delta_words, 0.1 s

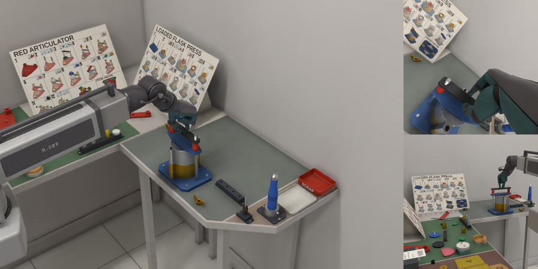R -72 999 1456, 2 100 1, 79 -3 62, 2, tips 16 32 121, 16 65 123, 7 32 70, -8 29 64, -17 31 56. Base. Camera 2029, -1 57 82, 100 1 0

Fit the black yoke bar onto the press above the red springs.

R down 2 near 1 close 2t502514495i502483496m500500500r500500499l500500500 B500500500
